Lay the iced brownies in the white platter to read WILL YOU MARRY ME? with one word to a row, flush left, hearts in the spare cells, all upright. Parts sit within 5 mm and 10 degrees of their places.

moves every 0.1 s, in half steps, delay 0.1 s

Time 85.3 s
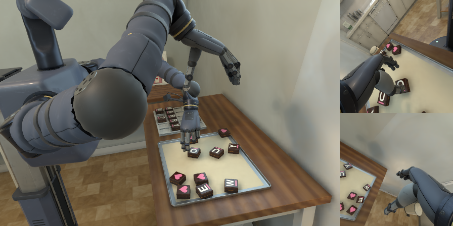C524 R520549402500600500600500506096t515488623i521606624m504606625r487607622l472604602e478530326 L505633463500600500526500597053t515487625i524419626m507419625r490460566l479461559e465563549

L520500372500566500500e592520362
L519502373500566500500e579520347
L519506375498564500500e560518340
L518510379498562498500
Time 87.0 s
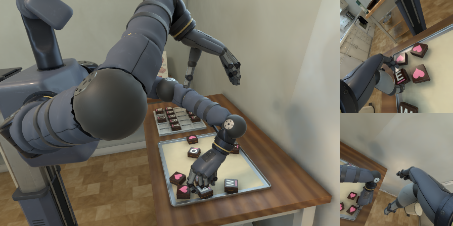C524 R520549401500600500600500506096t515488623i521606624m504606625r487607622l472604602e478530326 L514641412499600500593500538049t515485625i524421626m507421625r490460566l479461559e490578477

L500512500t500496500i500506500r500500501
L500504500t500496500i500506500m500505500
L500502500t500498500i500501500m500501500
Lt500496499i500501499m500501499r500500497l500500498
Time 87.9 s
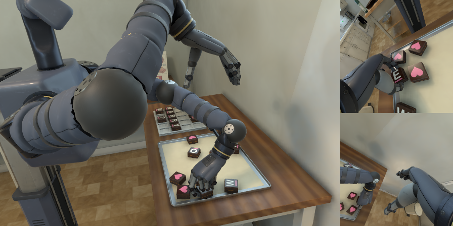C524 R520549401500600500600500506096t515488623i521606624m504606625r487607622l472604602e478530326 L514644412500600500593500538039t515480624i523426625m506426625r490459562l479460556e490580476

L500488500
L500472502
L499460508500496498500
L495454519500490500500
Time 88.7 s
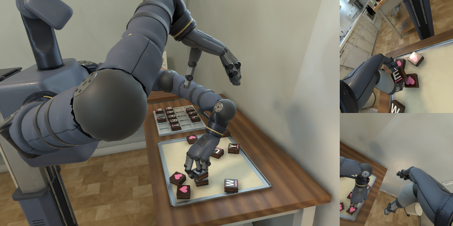C524 R521549401500600500600500506096t515488623i521606624m504606625r487607622l472604602e478530326 L511632424501600500582499557038t515480624i523427625m506427625r490459562l479460556e491575496

L465498624500436502500e436496674
L465498624500434502500e418492661
L465498624500434502500e400488649
L466500626500434500500e386482633
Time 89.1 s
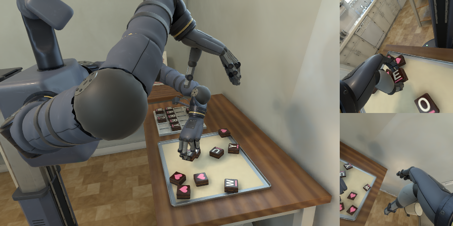C524 R521549402500600500600500506096t515488623i521606624m504606625r487607622l472604602e478530326 L503632451500600500544500590038t515480624i523427625m506427625r490459562l479460556e478573533

L466502626500436500500e375478617
L466500626500436502500e366476599
L467500624500434502500e358474581
L469500625500434500500
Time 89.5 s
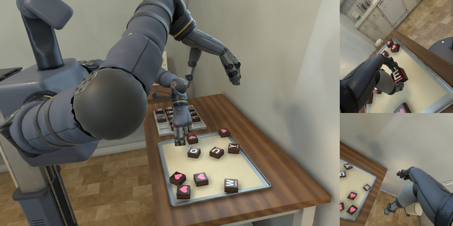C524 R520549402500600500600500506096t515488623i521606624m504606625r487607622l472604602e478530326 L496632479500600500496500600038t515480624i523427625m506427625r490459562l479460556e450569559

L469500625502434500500
L467500624502434502500
L469500625500436500500
L468500626500436500500
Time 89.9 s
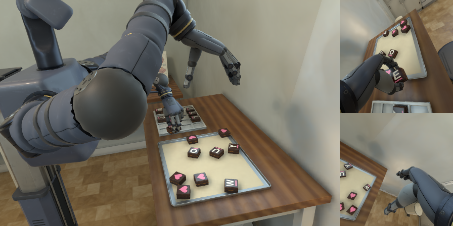C524 R520549401500600500600500506096t515488623i521606624m504606625r487607622l472604602e478530326 L488632506500600500447500585038t515480624i523427625m506427625r490459562l479460556e418562569

L468500626502434500500e384468492
L469500625502434500500t499496499i500502500m501501500r500500499l500500499e395476484
L469500623500434500500
L469502623500436500500
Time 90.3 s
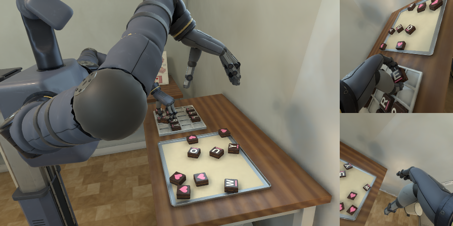C524 R520549401500600500600500506096t515488623i521606624m504606625r487607622l472604602e478530326 L481632534500600500413501549038t515479624i523427625m506427625r490459561l479460555e392555567

L467504622502436502500
L468506616502438502500e454486482
L475506601502448500500e470498487
L480508580500458500500
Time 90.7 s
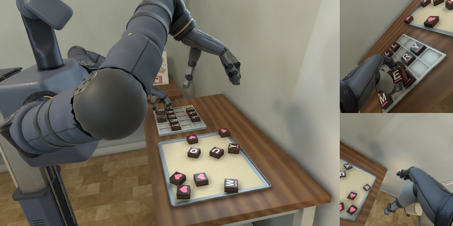C524 R520549401500600500600500506096t515488623i521606624m504606625r487607622l472604602e478530326 L474633560500600500400500503038t514479624i523427625m507426625r490459561l479460555e379550563

L487506553500472500500
L493504527502486500500
L498502512502494500500t501497500m500502500
hold
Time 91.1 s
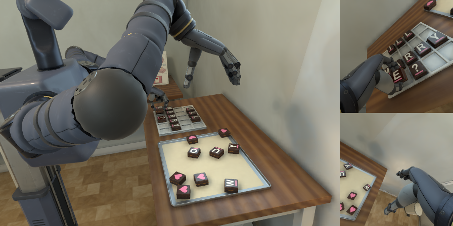C524 R520549401500600500600500506096t515488623i521606624m504606625r487607622l472604602e478530326 L471634570500600500401500485037t514479624i523427625m507426625r490459561l479460555e376550561

hold
hold
hold
L500516500500498500500
L500532500
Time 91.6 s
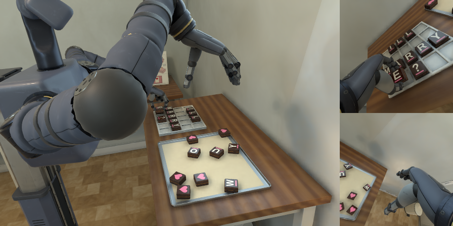C524 R520549401500600500600500506096t515488623i521606624m504606625r487607622l472604602e478530326 L471634570500600500401500485038t515479624i523427625m507427625r490459561l479460555e376550561

L498540500
L498538500t501497500
L498526500t500499500i500501500m500501500
L498512500t500501500i500499500m500498500
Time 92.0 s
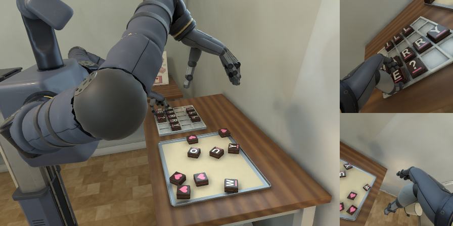C524 R520549402500600500600500506096t515488623i521606624m504606625r487607622l472604602e478530326 L471642570500600500401500484037t515480624i523427625m507428625r490459561l479460555e379551563

Lt500502500i500497500m500497500
Lt500502500i500497500m500497500
hold
Lm500497501
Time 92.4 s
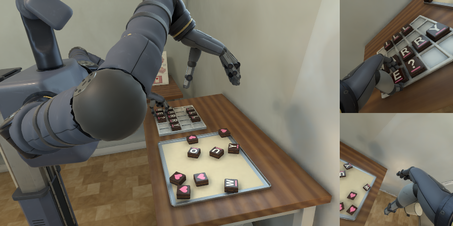C524 R520549401500600500600500506096t515488623i521606624m504606625r487607622l472604602e478530326 L471643570501600500401501484042t515482624i523424625m507426625r490459561l479460555e380552563

L500502500m500497501
L500492500m500497501
L500482498m500496501
L501470492500502500500m500499500
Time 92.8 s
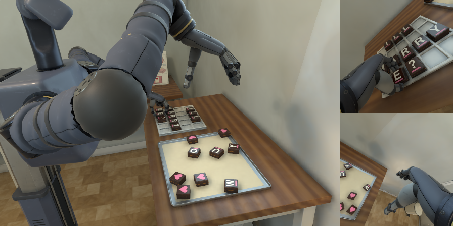C524 R520549401500600500600500506096t515488623i521606624m504606625r487607622l472604602e478530326 L471642570500600500401500484044t515482624i523424625m507423626r490459561l479460555e379552563

L503462482500508500500t500504500i500497500m500497500r500500501l500500501
L505464456500522500500i500496500m500497500r500500502l500500502e493496495
L508472428500534500500t500504500i500496500r500501503e498498498
L514484405500546500500r500500502l500500502e509498506
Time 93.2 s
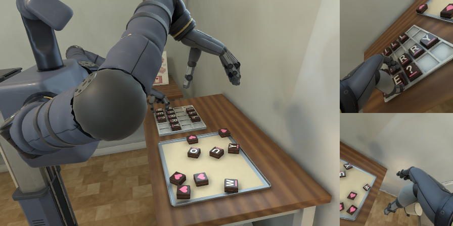C524 R520549401500600500600500506096t515488623i521606624m504606625r487607622l472604602e478530326 L472635563500600500400500496050t515486624i523421625m507420626r490459562l479460556e377550562

L517494389500556500500r500500502e526504513
L518498381500558500500r500500502l500500502e538510517
L516500379500558502500e552518519
L516500379498560502500e561524521
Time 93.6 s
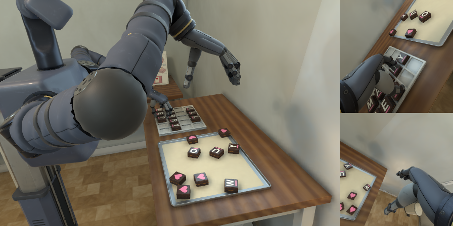C524 R520549401500600500600500506096t515488623i521606624m504606625r487607622l472604602e478530326 L476633539500600501407500536053t515487624i523420625m507419626r490460565l478460558e382551564

L518500379498560500500l501501501
L518500379498558500500
L516500379500558500500r500500501
L516500379500560500500
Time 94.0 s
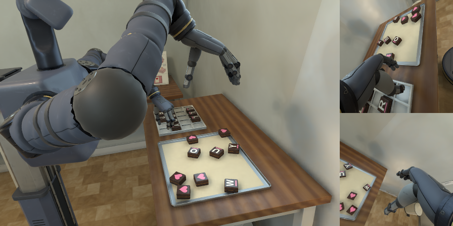C524 R520549402500600500600500506096t515488623i521606624m504606625r487607622l472604602e478530326 L480633512500600500432500573053t515487624i523420625m507419626r490460566l479461560e398556569

L518500379498558500500
L518500379498558500500
L516500379500558500500e639534469
L516500379500558500500
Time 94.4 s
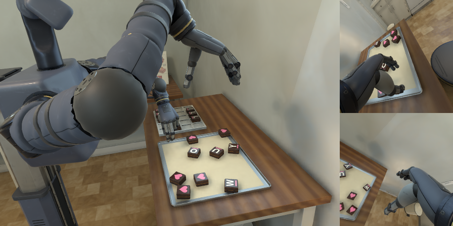C524 R520549402500600500600500506096t515488623i521606624m504606625r487607622l472604602e478530326 L484633485500600500472500596053t515487624i523420625m507419626r491460566l479461560e425565568

L518498379500558500500
L516500379500560500500
L516502379498560500500
L516506381498558500500e616522390
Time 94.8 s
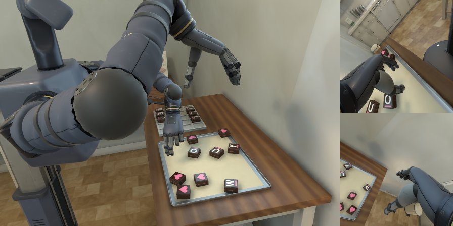C524 R520549401500600500600500506096t515488623i521606624m504606625r487607622l472604602e478530326 L488634459500600501517499599053t515487624i523420625m507419626r491460566l479461560e456572554

L515510385500554500500e601518383
L513510401500546500500e578518389
L509510420498538500500e552518409
L504508450498524498500
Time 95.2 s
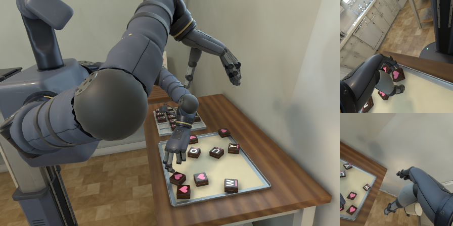C524 R521549401500600500600500506096t515488623i521606624m504606625r487607622l472604602e478530326 L492636436499600501553500585053t515487624i523420625m507419626r491460566l479461560e479577530

L502506474500514498500
L501504492500506500500
hold
L500500500
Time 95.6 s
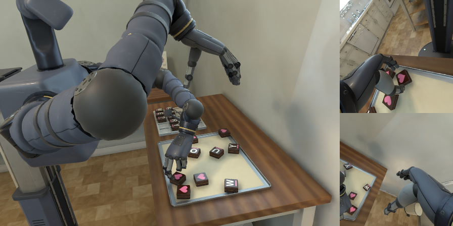C524 R520549401500600500600500506096t515488623i521606624m504606625r487607622l472604602e478530326 L492637430500600500561500579053t515487624i523420625m507419626r491460566l479461560e483579520

hold
L498502500
L498512500
L500524500t500497500i500503500m499503499
L500528500t500495500i500502500r500500499l500500499
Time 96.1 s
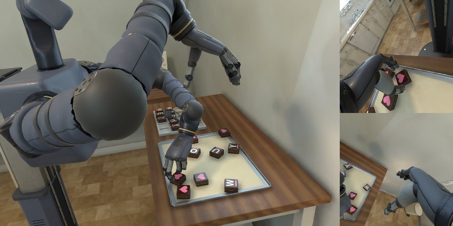C524 R520549401500600500600500506096t515488623i521606624m504606625r487607622l472604602e478530326 L492639430500600500561500580053t515487624i523420625m507419626r491460566l479461560e483580521

L500526500t500497500i500503500m500503500r499500500l499500500
L500518500t500496500i500505500m500504500l499500500
L500512500t500496500m500504500l500500501
Lt500496500i500504500m500505500l501500500
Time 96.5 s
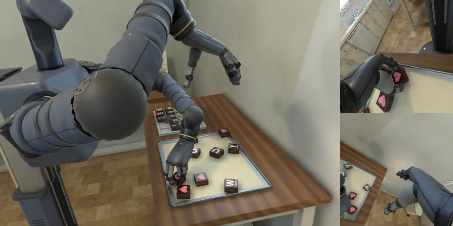C524 R520549401500600500600500506096t515488623i521606624m504606625r487607622l472604602e478530326 L492644430500600500560500580043t515482624i523425625m506424625r490460566l478461560e483583520

Lt500501500i500499500m500499500
L500502500t500496500i500501500m500501500r500500499l500500499
Lr500500497l500500497
Li500502500m500502500
Lt500496500i500503500m500503500r500500497l501500497
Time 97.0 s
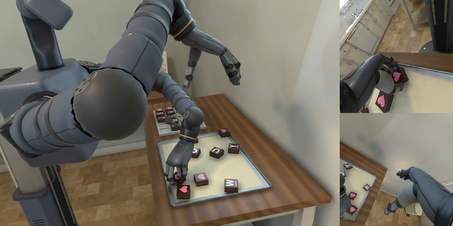C524 R520549401500600500600500506096t515488623i521606624m504606625r487607622l472604602e478530326 L492644430500600500560500580041t515481625i524425625m506425625r490460565l478461558e482583520

Lt500496499r500499498l501499498
Lt500495499i500503500r500499498
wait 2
L500498500
L500486500
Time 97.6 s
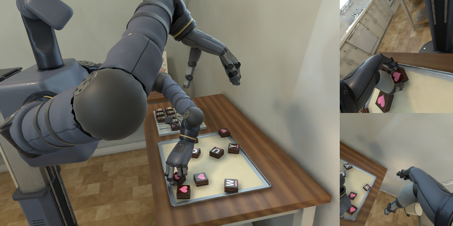C524 R520549401500600500600500506096t515488623i521606624m504606625r487607622l472604602e478530326 L492644430500600500561500580039t515480624i524427626m506426625r490460561l479460555e482583520

L500474502
L499462508e502476513
L495456517500496500500i500503499m500503499r500499499e498470524
L493458541500490500500
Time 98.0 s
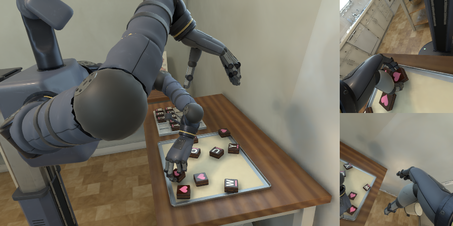C524 R521549401500600500600500506096t515488623i521606624m504606625r487607622l472604602e478530326 L492639431500600500561500580038t515480624i524427626m506426626r490460561l479460555e483580521

L491466567500484500500
L488480593500478500500
L485492611500474500500e423482605
L484498617500472502500e412480601
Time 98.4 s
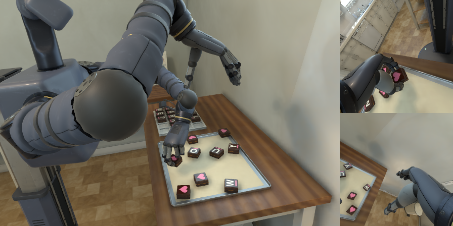C524 R521549401500600500600500506096t515488623i521606624m504606625r487607622l472604602e478530326 L490632445501600500551500586037t515480624i524428625m506427625r490459561l479460555e475575536

L485500615500472502500e403478593
L483500615500472500500
L485500615502472500500t501495499
L484500617502472500500
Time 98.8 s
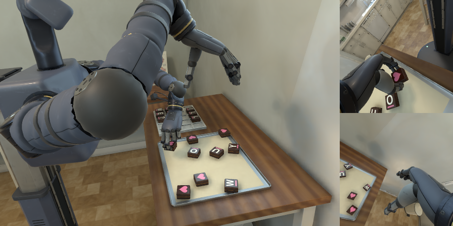C524 R521549401500600500600500506096t515488623i521606624m504606625r487607622l472604602e478530326 L486632470500600499531500595037t515480624i524428625m506427625r490459561l479460555e453571557

L484500617500472500500
L484500617500472500500
L485502615502472502500
L485504613502474502500
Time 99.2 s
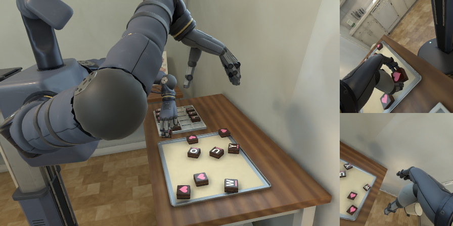C524 R520549402500600500600500506096t515488623i521606624m504606625r487607622l472604602e478530326 L482632496501600500510500600037t515479624i524428625m506427625r490459561l479460555e428566567

L486506609500474500500
L488508593500476500500
L491508576502482500500
L494506550502490500500
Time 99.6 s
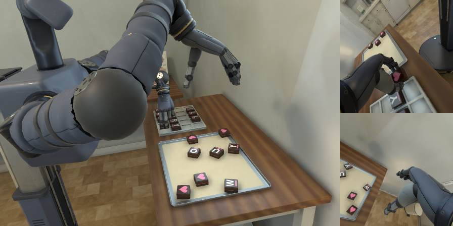C524 R520549401500600500600500506096t515488623i521606624m504606625r487607622l472604602e478530326 L479633520500600499490501599037t515479624i524428625m506427625r490459561l479460555e410560569

L498504526500494500500
L500502510
L500500502
L498500500502500500500
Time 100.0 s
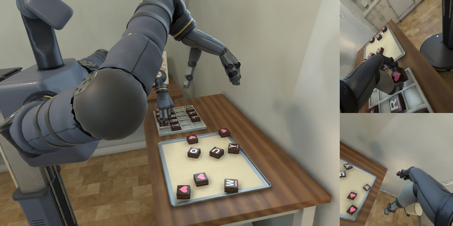C524 R520549401500600500600500506096t515488623i521606624m504606625r487607622l472604602e478530326 L478634527500600499484501599037t515479624i524428625m506427625r490459561l479460555e406558569

hold
L500498498
L500502498
L502516498
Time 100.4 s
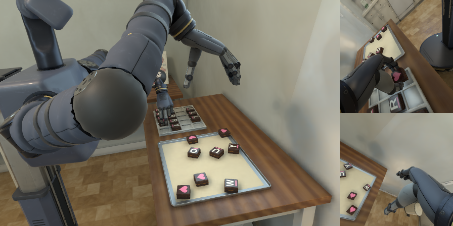C524 R520549401500600500600500506096t515488623i521606624m504606625r487607622l472604602e478530326 L478634527500600500484500599037t515479624i524428625m506427625r490459561l479460555e406558569

L502532500500498500500
L502538500
L500538500t500498500
L500526500t500499500i500501500m500501500
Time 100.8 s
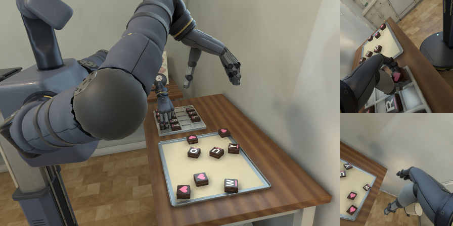C524 R520549401500600500600500506096t515488623i521606624m504606625r487607622l472604602e478530326 L478640527500600500483500599037t515479624i524428625m506427625r490459561l479460555e408560569

L500512500t500501500i500499500m500499500
Lt500502500i500497500m500497500
Lt500503500i500496500m500496500
Lt500503500m500496500
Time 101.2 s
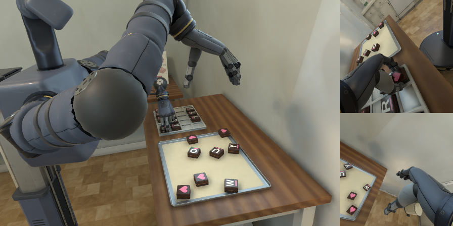C524 R520549401500600500600500506096t515488623i521606624m504606625r487607622l472604602e478530326 L478644527500600500483500599040t515481624i524426625m506426625r490459561l479460555e410560569

Li500498500r500500501l500500501
L500498500t500502500i500498500r500501503l500500502
L498488500m500499500
L498478500r500501503l500500502
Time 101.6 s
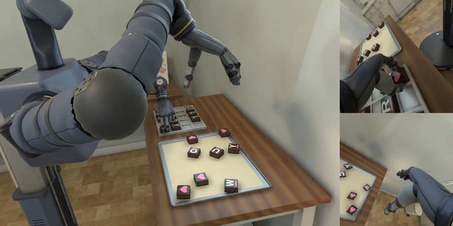C524 R520549401500600500600500506096t515488623i521606624m504606625r487607622l472604602e478530326 L478643527500600500483500599046t515484624i524423625m506422625r490459562l479460556e410560569

L503470494500498500500r500500502
L507464483500492500500t500503500i500497500m500497500r500500502
L514466456500480500500l500501501
L522472431500470500500
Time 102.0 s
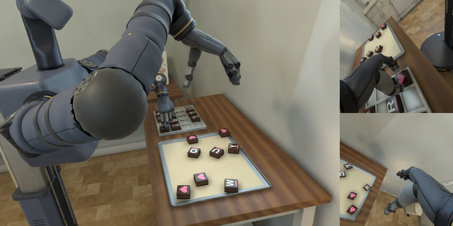C524 R520549401500600500600500506096t515488623i521606624m504606625r487607622l472604602e478530326 L479637525500600500480500598049t515485624i524421625m506421625r490460565l478460558e408559569

L529484414500462500500
L533494404500456500500l501500501
L531498402500456500500
L530498406498458500500e564520495
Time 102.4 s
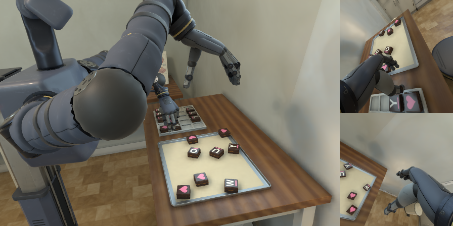C524 R520549401500600500600500506096t515488623i521606624m504606625r487607622l472604602e478530326 L485633508500600501455499589053t515487624i524419625m506419625r490460566l478461559e413561569

L530500408498458500500e575522488
L530498408500458500500e584534482
L531500404500456500500
L535500399500454498500
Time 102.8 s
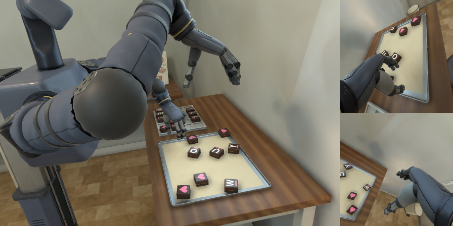C524 R520549401500600500600500506096t515488623i521606624m504606625r487607622l472604602e478530326 L492633487499600501430499571053t515487624i524419625m506419625r490460566l479461560e429567567

L539500389498448498500
L540500381498444498500
L543500379500444498500
L541502379500444500500e620560352
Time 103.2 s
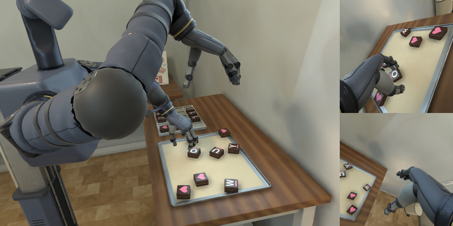C524 R520549402500600500600500506096t515488623i521606624m504606625r487607622l472604602e478530326 L500633463500600500408500540053t515487624i524419625m506419625r490460566l479461560e456582551

L539508381500446500500e600546342
L535510390502452498500
L528512409502460500500
L519512434500470500500
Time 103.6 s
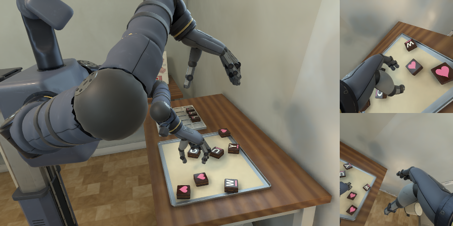C524 R521549401500600500600500506096t515488623i521606624m504606625r487607622l472604602e478530326 L509635438500600500400500501053t515487624i524419625m506419625r490460566l479461560e478593519

L513508460498480498500
L507506481500490498500
L503502494
L500500500500500500500
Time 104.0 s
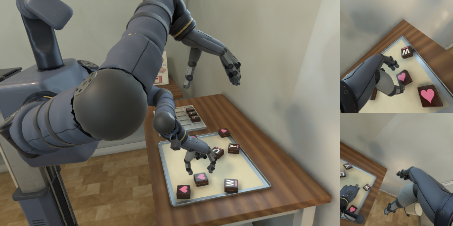C524 R520549401500600500600500506096t515488623i521606624m504606625r487607622l472604602e478530326 L513637427500600500401500485053t515487624i524419625m506419625r490460566l479461560e482597504

hold
hold
L500514500
L498526500t500497500i500503500m500504500
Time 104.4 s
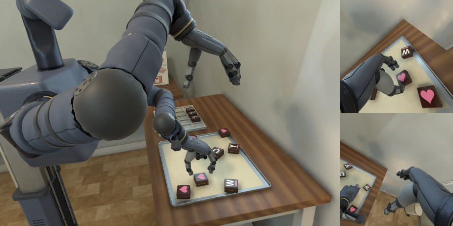C524 R520549401500600500600500506096t515488623i521606624m504606625r487607622l472604602e478530326 L513637427500600500401500485053t515487624i524419625m506419625r490460566l479461560e482597504

L498530500t501496500i499502500m500502500r500500499l500500499
L500526500t500497500i500503500m500503500r500500501l500501500
L500520500t500496500i500505500m500505500r500500501e498502502
L500512500t500496500
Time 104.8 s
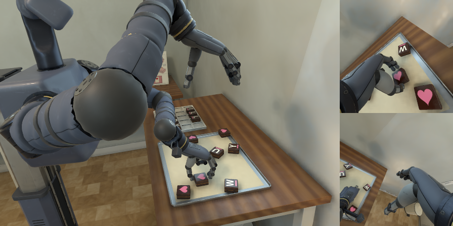C524 R520549401500600500600500506096t515488623i521606624m504606625r487607622l472604602e478530326 L513643427500600500401500485047t515484624i524422625m506422625r490460566l479461559e480600504

L500504500t500496500i500504500m500505500
Lt500501500i500501500m499500500r500500499
L500502500t500497500m500501500l500499499
Lr500500497l500499498
L498502500t500495499i500501500m500502499r500500497l501500497
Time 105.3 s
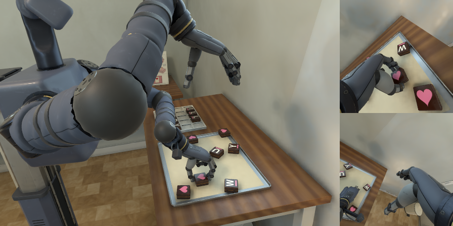C524 R520549401500600500600500506096t515488623i521606624m504606625r487607622l472604602e478530326 L513644427500600500401500485042t515483624i524426625m506425625r490460566l479461559e480599504

Li500502500m500503499r500500497l500500497
Lr500499498
Lt500497500r500499498l500499499
hold
Ll500499499
L500498500
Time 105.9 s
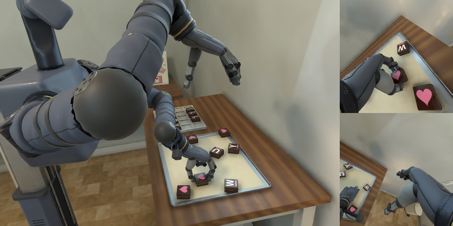C524 R520549401500600500600500506096t515488623i521606624m504606625r487607622l472604602e478530326 L513644427500600500401500485040t515481624i524426625m506426625r490459561l479460555e480599504

L500486500
L500474502
L501462508
L503456521
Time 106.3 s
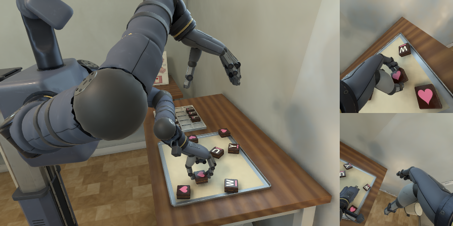C524 R521549401500600500600500506096t515488623i521606624m504606625r487607622l472604602e478530326 L513641427500600500401500485039t515481624i524427625m506427625r490459561l478459555e481599504

L504456545
L507466576e490474571
L509480603e475474599
L512492622e456476614
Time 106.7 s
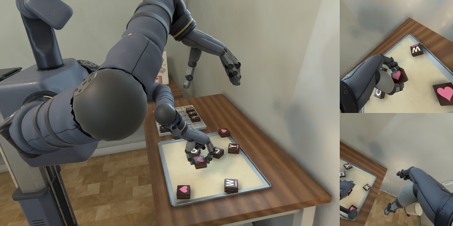C524 R521549401500600500600500506096t515488623i521606624m504606625r487607622l472604602e478530326 L514632440500600500401500485039t515481624i524427625m506427625r490459561l478459555e480594513

L511498628e441476618
L511500628e432472612
L511500628e423468605
L511498628t500496500i499502500m500502500e417462595
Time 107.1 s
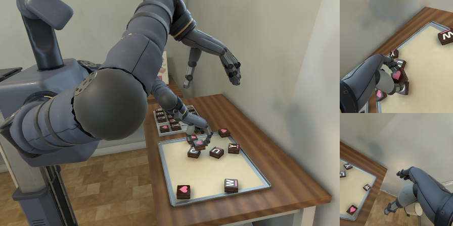C524 R520549401500600500600500506096t515488623i521606624m504606625r487607622l472604602e478530326 L516632468500600500401500485039t515480624i524427625m506427625r490459561l478459555e468589538

L513498628e413460585
L513500628e410458574
L510502630
L511502628t500496499i500503499m500503499
